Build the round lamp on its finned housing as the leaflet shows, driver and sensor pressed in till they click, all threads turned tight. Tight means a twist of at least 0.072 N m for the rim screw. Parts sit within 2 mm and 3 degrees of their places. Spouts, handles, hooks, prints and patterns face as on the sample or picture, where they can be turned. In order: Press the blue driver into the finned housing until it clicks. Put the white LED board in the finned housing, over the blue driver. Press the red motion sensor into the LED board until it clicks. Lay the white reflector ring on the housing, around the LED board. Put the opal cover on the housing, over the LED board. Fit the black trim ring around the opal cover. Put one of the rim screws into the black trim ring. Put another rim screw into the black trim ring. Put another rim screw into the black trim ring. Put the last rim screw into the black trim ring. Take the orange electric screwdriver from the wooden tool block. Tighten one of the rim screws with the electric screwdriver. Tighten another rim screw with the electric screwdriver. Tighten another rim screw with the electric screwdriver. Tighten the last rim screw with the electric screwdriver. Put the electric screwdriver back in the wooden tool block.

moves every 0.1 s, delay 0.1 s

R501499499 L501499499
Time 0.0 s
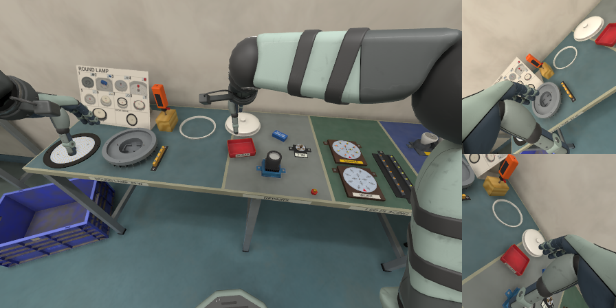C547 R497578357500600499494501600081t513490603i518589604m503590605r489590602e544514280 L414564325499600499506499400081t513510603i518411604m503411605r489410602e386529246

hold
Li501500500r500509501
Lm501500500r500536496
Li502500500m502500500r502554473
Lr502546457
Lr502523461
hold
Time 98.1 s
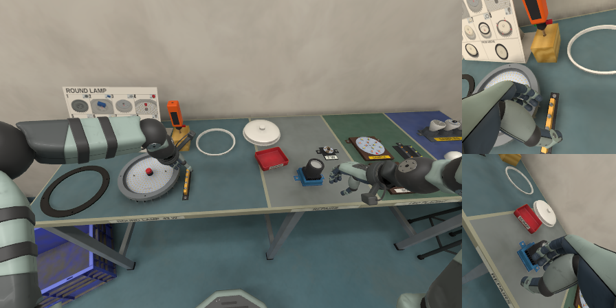C547 R575613323499600499470501595030t512518605i518561606m503560605r490561602e563510270 L454627353545589506572468439056t513495604i517427605m504426605r490426602e412543291

L519496495497484492500
L519495495497484492500
L520495495496484493500
L520495496496484493500
L519496496497484492500
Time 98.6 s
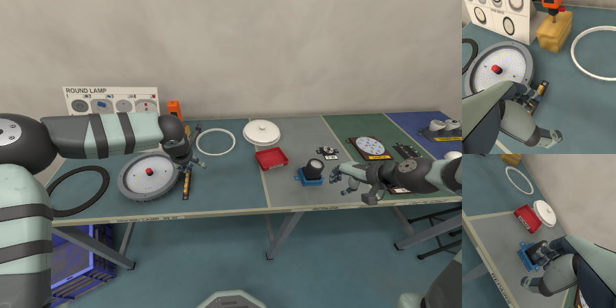C547 R575613323499600499470501595030t512518605i518561606m503560605r490561602e563510270 L466625352553583515582454465056t513495604i517427605m504426605r490426602e419543294

L519496495497484492500
L519496494497484492500
L519495495497484493500
L520495495497484493500
L520496496497484492500
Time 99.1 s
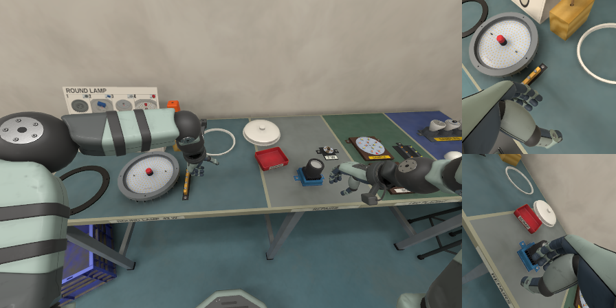C547 R575613323499600499470501595030t512518605i518561606m503560605r490561602e563510270 L476623350558576528581441493056t513495604i517427605m504426605r490426602e425544296

L520496495497484492500
L519495495497485492500
L519495495497485492500
L519496495497484493500
L519496495497484493500
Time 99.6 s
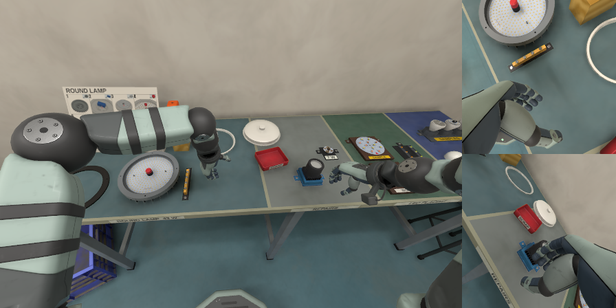C547 R575613323499600499470501595030t512518605i518561606m503560605r490561602e562510270 L487620348559570540570431517056t513495604i517427605m504426605r490426602e430546298

L519496495497485493500
L517496496497486493500e511500501
L513497497498490495500
L507497497499494497500
L503498498499497498500
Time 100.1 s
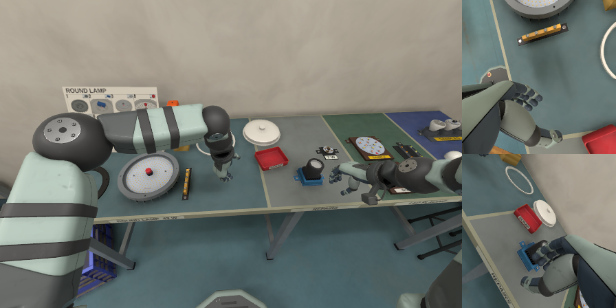C547 R575613323499600499470501595030t512518605i518561606m503560605r490561602e562510270 L497618347554566552554425539056t513495604i517427605m504426605r490426602e436546299

hold
hold
hold
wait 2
L497500498
hold
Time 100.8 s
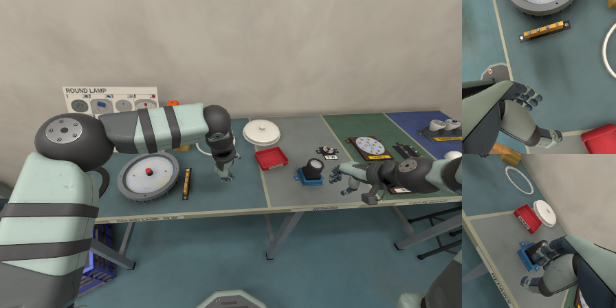C547 R575613323499600499470501595030t512518605i518561606m503560605r490561602e562510270 L497618347554566552553425540056t513495604i517427605m504426605r490426602e436546299

hold
hold
L499499499
B504497505
B513492515
B524487526
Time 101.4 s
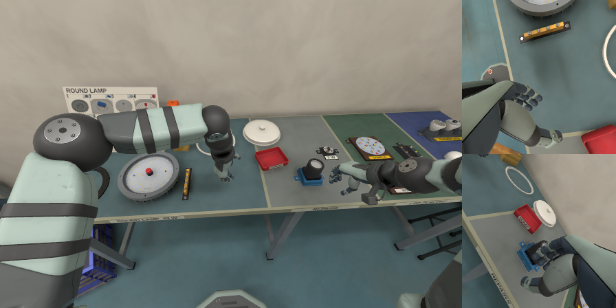C547 R575613324499600499470501595030t512518605i518561606m503560605r490561602e563510270 L497618347554566552553425540056t513495604i517427605m504426605r490426602e436546300

L500502503500500500500 B533482536
B541478545
L500501502 B546475551
B551473555
B552472557
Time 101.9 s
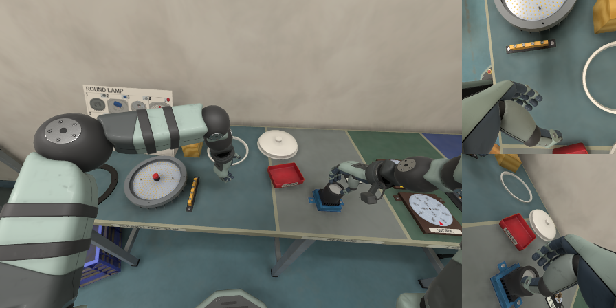C547 R575613324499600499470501595030t512518605i518561606m503560605r490561602e562510270 L497619347554566552553425540056t513495604i517427605m504426605r490426602e436547300

B551473556
B548474553
B543476548
B536480540
B528485531
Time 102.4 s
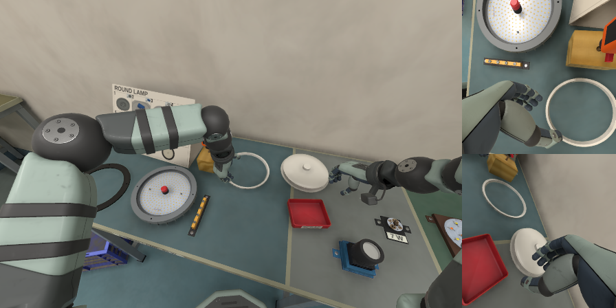C547 R575613323499600499470501595030t512518605i518561606m503560605r490561602e562509272 L496619347554566552553425540056t513495604i517427605m504426605r490426602e435546300

B518490521
B509495510
hold
hold
hold
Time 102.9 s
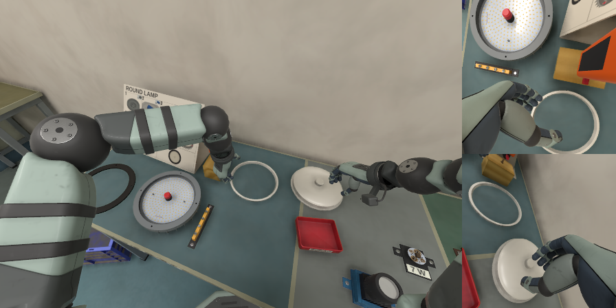C547 R575613323499600499470501595030t512518605i518561606m503560605r490561602e562509268 L496618346554566552552425540056t513495604i517427605m504426605r490426602e435546298

hold
hold
hold
hold
hold
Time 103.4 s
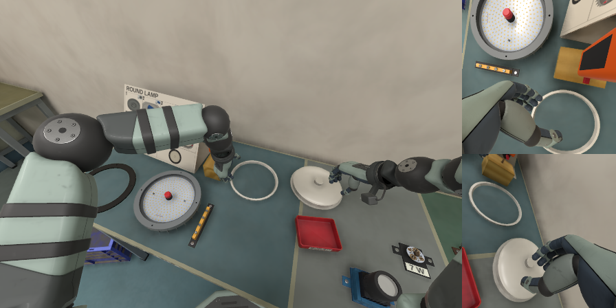C547 R575613323499600499470501595030t512518605i518561606m503560605r490561602e562510269 L497619347554566552553425540056t513495604i517427605m504426605r490426602e436546299

hold
R496501503498503501500r500501500 L499505498
R493502507496507502500t500496500i500504500m500504501r500504500 L499512498
R490504512494510503500t500493500i500507500m500508501r500508500 L498521498499500500500
R487505515493513504500t500490500i500510499m500511500r500510500 L498527498
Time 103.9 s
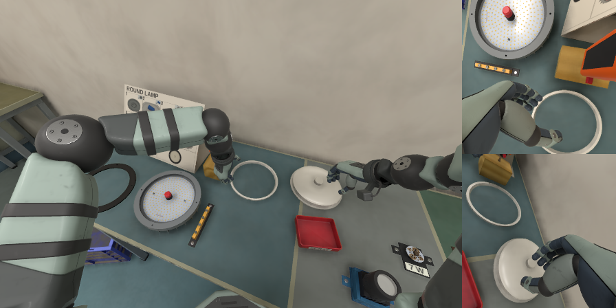C547 R574614325497600496475503597031t512517605i518561606m503561605r489562602e560510271 L497621347554566552553425540056t513495604i517427605m504426605r490426602e435548300

R486505516492515505500t500490500i500510500m500510500r500510500 L499530497
R486505516492516505500i500507500 L499529497
R486505517492516505500 L499522497
R487506516491515505500 L499514498
R487506516491516505500 L499507499
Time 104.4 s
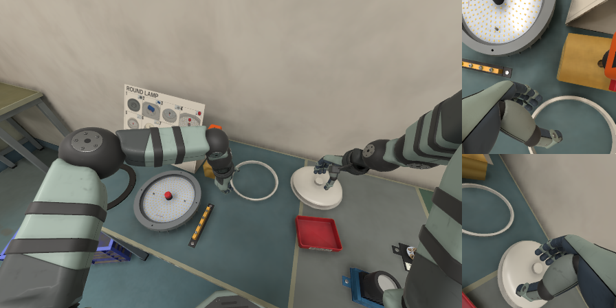C547 R567617334486598483501517599055t512506605i518573606m503573606r489574603e552513279 L497636346554566552553425540056t513495604i517427605m504426605r490426602e436556302

R486506517492516505500
R486506517492516506500
R486506516492516506500
R487506516492515505500
R487506516492515505500
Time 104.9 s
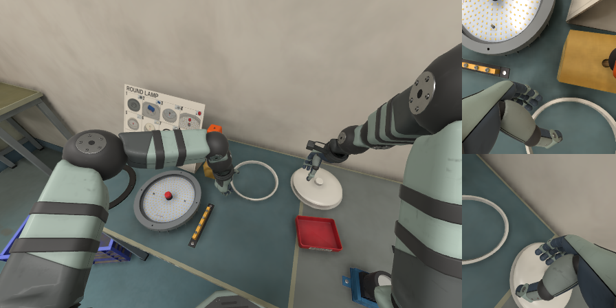C547 R559621343470592474527535590056t512505605i518574606m503574606r489574602e549518286 L496638346554566552553425540056t513495604i517427605m504426605r490426602e436557303

R487506516491516505500
R486506516491516505500
R486506516492515505500
R486506516492515505500
R487506515492516505500
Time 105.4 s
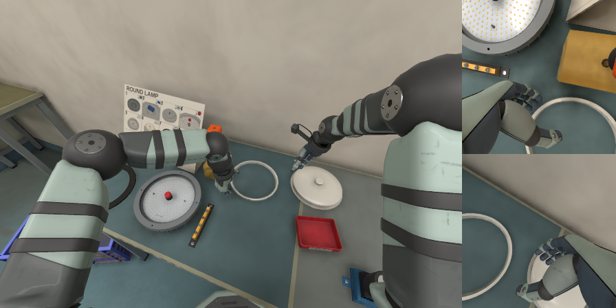C547 R551625352453583471547552572056t512505605i518574606m503574606r489574602e551525293 L497638346554566552553425540056t513495604i517427605m504426605r490426602e436557303

R487506515492516505500
R487506515491515505500
R486506516491515505500
R486507516492516505500
R487508515492516505500
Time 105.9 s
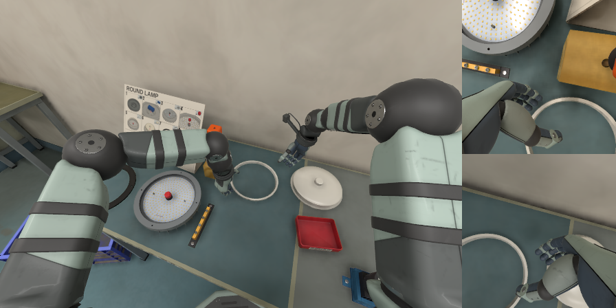C547 R543628362438573473559567546056t512505605i518574606m503574606r489574602e554535300 L496638346554566552553425540056t513495604i517427605m504426605r490426602e436557303

R488511513493514505500
R490514511494511504500
R493516506497506502500
R496515502
R497509499
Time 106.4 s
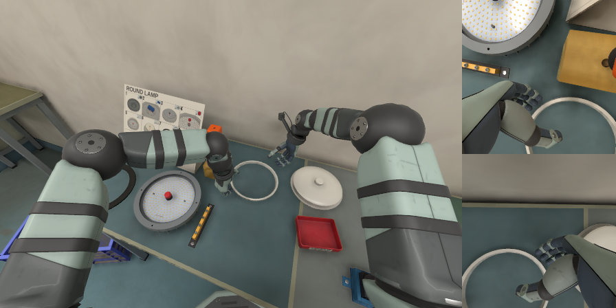C547 R538635369427566480562575523056t512505605i518574606m503574606r489574602e557547305 L496638345554566552553425540056t513495604i517427605m504426605r490426602e436557302

hold
hold
hold
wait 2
R499498499
hold
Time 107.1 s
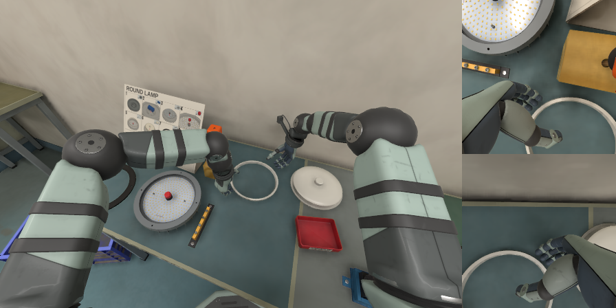C547 R537637369427566481562575524056t512505605i518574606m503574606r489574602e557548306 L496638346554566552553425540056t513495604i517427605m504426605r490426602e436557303

hold
hold
R499501498 L500501499
R498502498 L500503499
R498504498 L500504500
R498506499499500499500 L501505500
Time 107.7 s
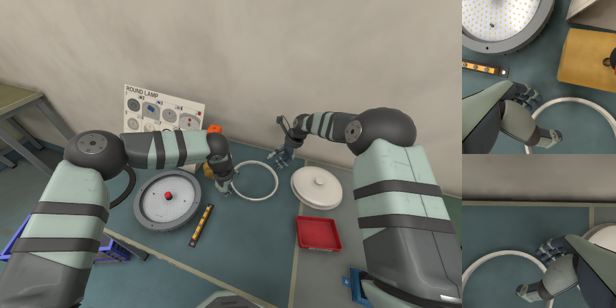C547 R537638369427566481562575524056t512505605i518574606m503574606r489574602e557549306 L497638346554566552553425540056t513495604i517427605m504426605r490426602e436557303

R498506499 L501506500499501500500
R497506498 L500507500
R498505498 L500506500500500500500
R498503498 L500503499
R498502498 L501502499
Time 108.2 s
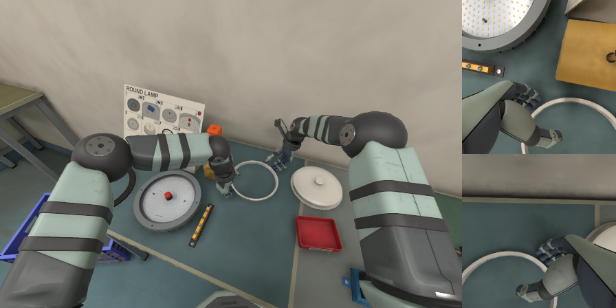C547 R536642369428566480562575523056t512505605i518574606m503574606r489574602e556551307 L498642346555567551553426541056t513495604i517427605m504426605r490426602e438559303

R497501497 L502501500
R497500497 L502501501
R497500497 L502500501
R496500497 L502500500
L503500501
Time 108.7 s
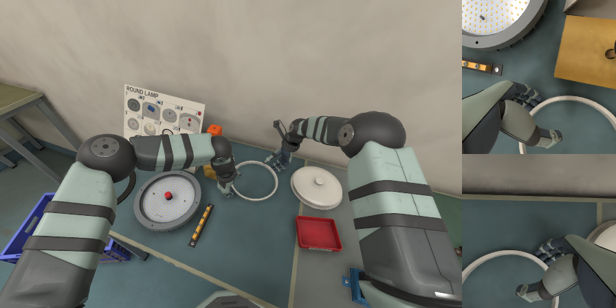C547 R535642368428566480562575523056t512505605i518574606m503574605r489574602e556551308 L499643347554567551553426541056t513495604i517427605m504426605r490426602e439560304

R497500498
Rm500498500 Lm499502501
hold
R497500498499500501500
Rm500497500 Lm499503500
Rr500499499
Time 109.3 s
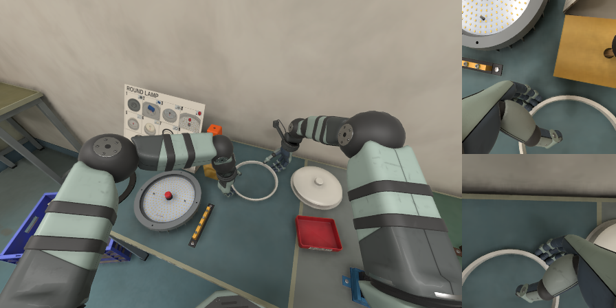C547 R535642368428566480563575523057t512505605i518574606m503576605r489575602e555551308 L499642347554567551554426541057t513495604i517427605m503425605r490426602e440560304

hold
R498498498m500496500 L502498500m500504500r499500500
R498494498 L502494500
R497490498m500495500r500500501 L502490500
R497486497m500494500 L502485499
R497481496 L501480499m499505500
R497476496m500493500 L501475499m499506500
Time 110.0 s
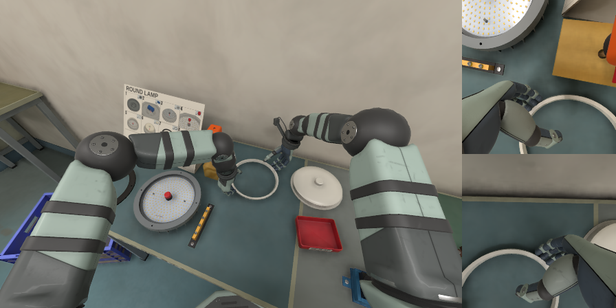C547 R534639368428566480562575523057t512505605i518574606m504576605r489574602e555548306 L499639347554567551554426541057t513495604i517427605m504424605r489425602e440558303

R494472494 L498471497m499507500r501501500
R491470490m499492499 L495469493
R485473482500503501500m499492499 L488473488500503499500m500508500
R479478474500505501500m499491499 L480478484500505499500
R475483469499506500500 L476482480501506499500m500508500
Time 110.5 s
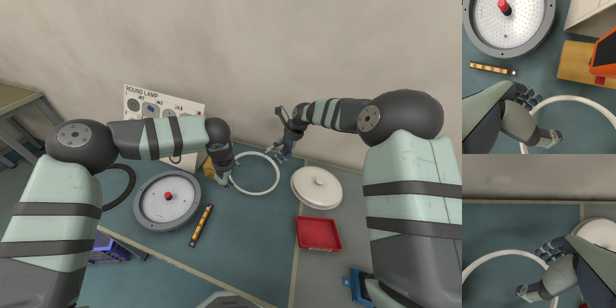C547 R532625364427566482563575522057t512505605i518574606m504575605r489574602e555537301 L496625344555568550554426540057t513495604i517427605m503424605r490426602e435549300

R474486468499506500500e489475482 L475485479501506499500m500509500
R474488469500505501500r500500499e490478483 L477487480501506499500
R477489471500505501500m500491500e492482484 L479488481500505499500
R480490474499504501500 L483489484500505499500m500510499
R483492478499503501500 L487491487500504499500
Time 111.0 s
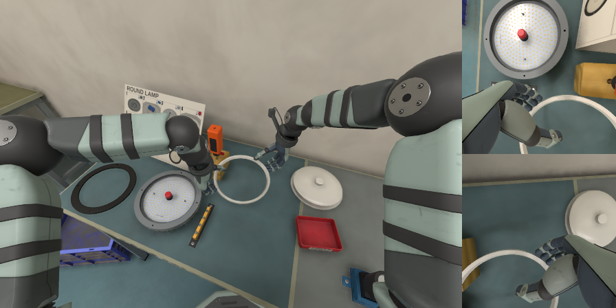C547 R522618350427567490566574515057t512505605i518574606m503575605r489574602e551523291 L483618334559568544558426534057t513495604i517427605m504425606r490426602e419544294

R486494484499503502500 L491494491501503498500
R489496489m499490499r500500501 L495496494e489504497
R493498493 L499497497m499510499
R495499496500500501500
hold
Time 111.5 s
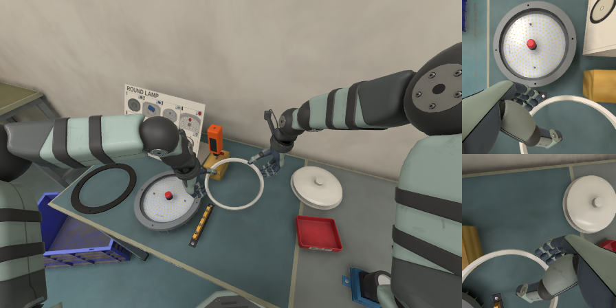C547 R517615344426567493566574512056t512505605i518574606m503575605r489574602e549519286 L477616330562567541560426532056t513495604i517427605m504425605r490426602e411543291

L504498499
Rm500490499 B500501500
B499508500
B498522500
R493499497 Lm499511498 B496536500
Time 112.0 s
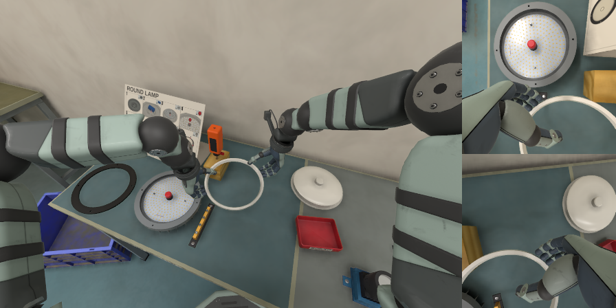C547 R516615344426567493566574512056t512505605i518574606m503574605r489574602e548518286 L476615329561568541560426532056t513495604i517427605m503426605r490426602e410543291

Rm500490500 B495547499
B494552500
B494552500
Rm499489499 Lm500509500 B495547500
B496537499
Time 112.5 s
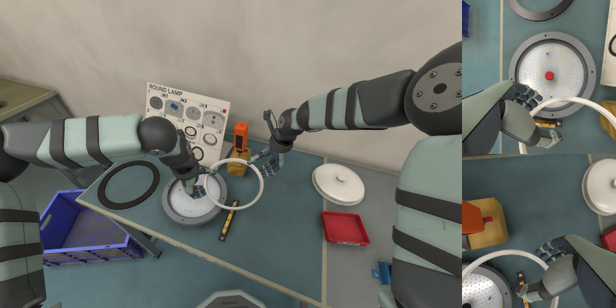C547 R517615344427568493567574512057t512505605i518574606m504575605r489574602e550518286 L477616329562567541559426532055t513495604i517427605m503427604r490426602e412543291

Rm499488499 B497522499
Lm500509500 B499509500
hold
hold
hold
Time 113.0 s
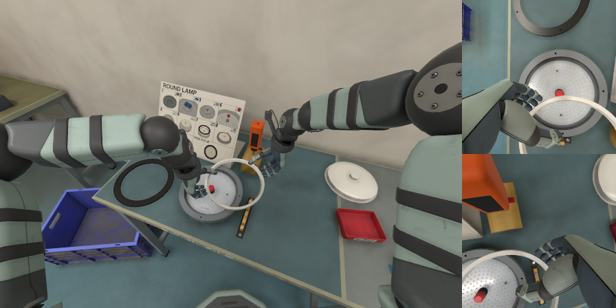C547 R517615344426567493566574512056t512505605i518574606m503574605r489574602e550518286 L477616330562567541560426532056t513495604i517427605m503426605r490426602e412543291

hold
Lm500511499
hold
hold
hold
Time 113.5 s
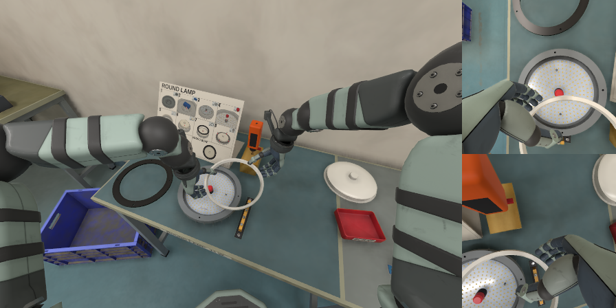C547 R517615344426567493566574512056t512505605i518574606m503574605r489574602e549518286 L477616329562567541560426532056t513495604i517427605m504426605r490426602e412543291

R493502498 L500500501500501499500
R488503497500501501500 L494502502500502499500
R483505497500503501500 L488505505501503498500m499511499
R478508497499504502500 L483507506501504498500
R473510497499505502500 L477509508501505498500
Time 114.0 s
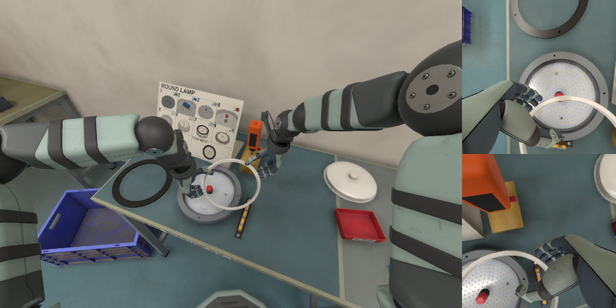C547 R514616344426567495567574510056t512505605i518574606m503573605r489574602e547519286 L473617330563568539561427530056t513495604i517427605m504426605r490426602e408544290

R469512497500506501500 L474511510501506499500
R467513497500507501500m500491499 L472512510501507499500
R468513497500506502500 L473512509501506498500
R474514498500505502500 L480514507501505498500
R481515498 L488515505m500510499
